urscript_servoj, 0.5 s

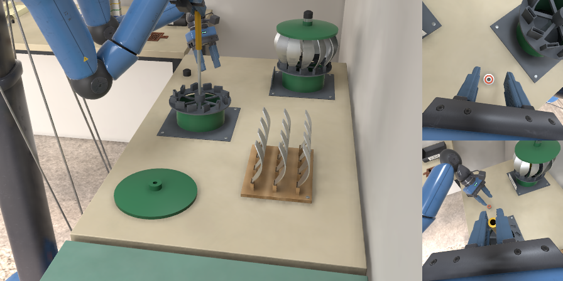R joints -33 11 130 26 -96 159, 427 124 349, 29 71 -64, 93 -38 0, 17. L joints 32 5 98 31 -103 95, 461 325 102, 25 -44 -86, -87 -50 1, 46. Torso joints 803. Base. Camera 424 -1307 750, 2 87 -50, 100 -3 -1
servoj([-0.5710, 0.1976, 2.2675, 0.4604, -1.6774, 2.7741]) # right
rq_move(209) # right
servoj([0.5657, 0.0880, 1.7149, 0.5410, -1.7989, 1.6524]) # left
rq_move(131) # left
set_torso([0.803])
set_base([0.000, 0.000, 0.0000])

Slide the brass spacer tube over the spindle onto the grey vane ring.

servoj([-0.5691, 0.0903, 2.1837, 0.4597, -1.5067, 2.6881]) # right
rq_move(255) # right
